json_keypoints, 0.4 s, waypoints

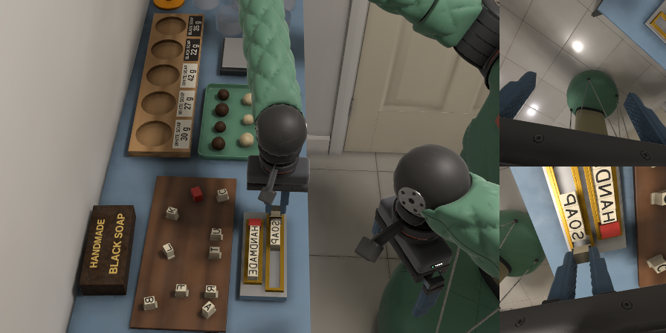R 652 -61 66, 0 0 -100, 92 -40 0, 17. L 595 242 250, 0 0 -100, 0 -100 0, 110. Camera 974 611 1038, -24 -61 -76, -93 36 1
{"right": {"points": [652.0, -61.7, 185.6, 635.5, -54.0, 65.6, 669.3, -68.6, 65.7]}, "left": {"points": [595.0, 241.5, 370.3, 594.8, 176.5, 250.3, 594.7, 306.5, 250.3]}}

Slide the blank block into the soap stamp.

{"right": {"points": [651.8, -60.4, 178.3, 642.8, -56.8, 58.3, 661.2, -64.8, 58.3]}, "left": {"points": [595.1, 240.9, 370.3, 595.0, 176.1, 250.2, 594.9, 306.1, 250.4]}}
